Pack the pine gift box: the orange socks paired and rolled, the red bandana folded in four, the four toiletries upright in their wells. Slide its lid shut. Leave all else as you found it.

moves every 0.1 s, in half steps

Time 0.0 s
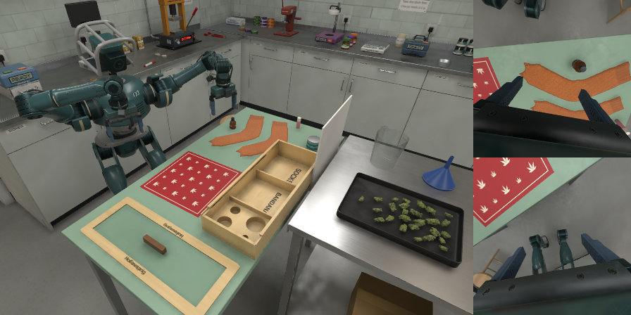C536 R385652498500600499420500439110e313611484 L483655560500600499580500561110e464617631

hold
R500496500 L500496500
R500486500e500486500 L500486500e500486500
R500474500e500472500 L500474500e500472500
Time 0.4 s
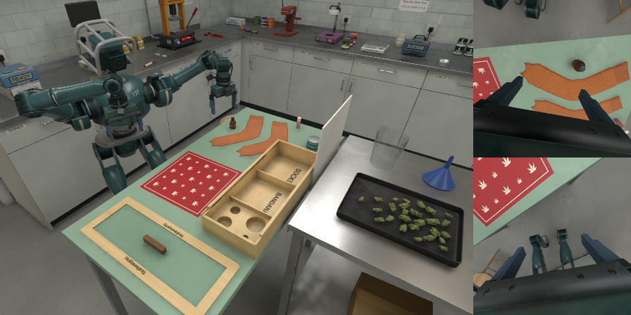C536 R385650498500600499420500439110e313610484 L483652560500600499580500561110e464616631

R500462500e500462500 L500462500e500462500
R500454500e500458502 L500454500e500458498
R500450500e500456502 L500450500e500456498
R500452500e500456502 L500452500e500456498
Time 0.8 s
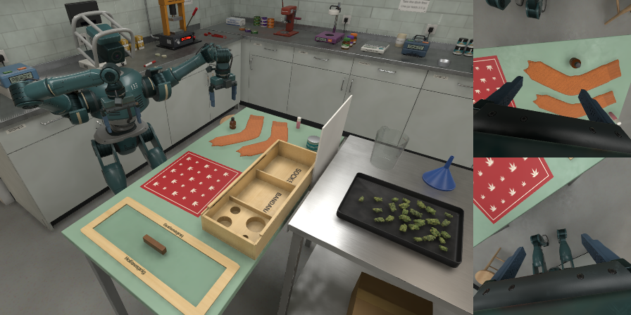C536 R385640498500600499420500439110e313601485 L483642560500600499580500561110e464607631

R500456500e500458500 L500456500e500458500
R500460500e500460500 L500460500e500458500
R500460500e500460500 L500460500e500460500
R500462500e500460500 L500462500e500462500
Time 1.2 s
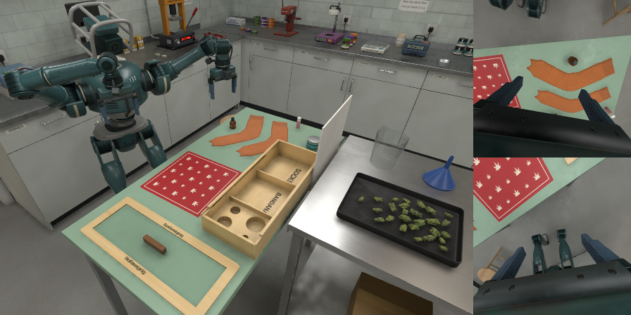C536 R385630498500600499420500439110e313592485 L483633560500600499580500560110e464597631

R500462500e500462500 L500464500e500462500
R500464500e500462500 L500464500e500462500
R500464500e500462498 L500462500e500462500
R500460500e500460500 L500460500e500460500
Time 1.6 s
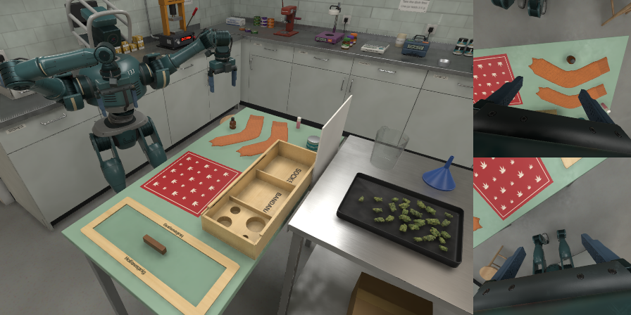C536 R385622498500600499420500439110e313584485 L483625560500600499580500561110e464589631

R500460500e500460500 L500460500e500460500
R500462500e500460500 L500462500e500460500
R500468500e500464498 L500468500e500462502
R500478500e499470496 L500478500e503470504
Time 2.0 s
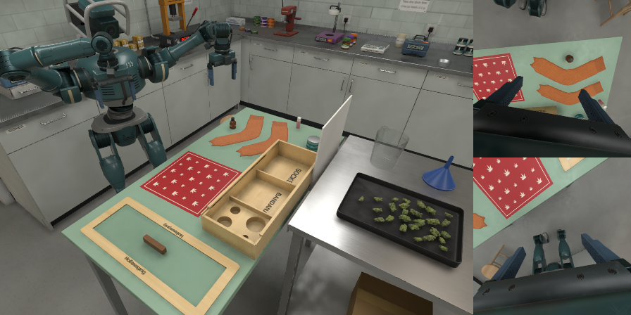C536 R385615498500600499420500439110e313575485 L483617560500600499580500560110e464580631

hold
hold
hold
hold
hold
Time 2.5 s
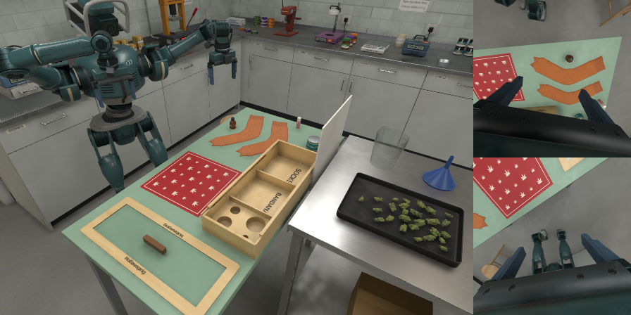C536 R385614498500600499420500439110e313573484 L483617560500600499580500561110e464579631

B501500501
B506502504
B516506509
B527511516
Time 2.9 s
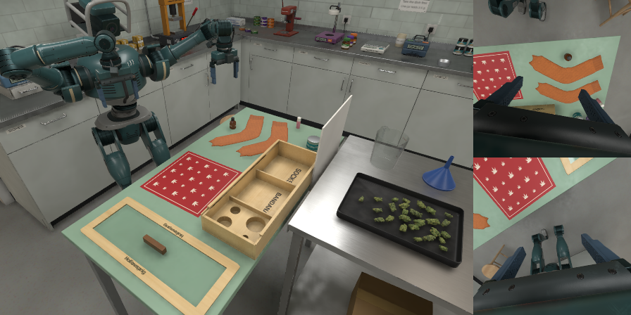C536 R390614497500600499422500438110e317573482 L487616560501600499578500562110e466579631

B537515522
B545519527
B552522531
B556523534
